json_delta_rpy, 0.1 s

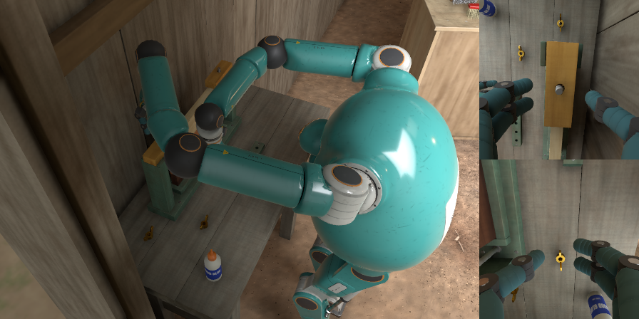R 411 112 157, 0 -1 -100, -100 -5 0, 31, tips 0 -25 145, 12 23 147, -12 24 147. L 547 155 309, -2 14 -99, 100 1 -2, 57, tips 0 38 145, 12 -36 147, -12 -36 147. Base. Camera -11 824 1162, 28 -60 -75, -91 -42 0

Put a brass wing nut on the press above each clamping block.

{"right": {"position": {"x": 0.2, "y": 16.0, "z": -17.7}}, "left": {"grip": 0.46}}
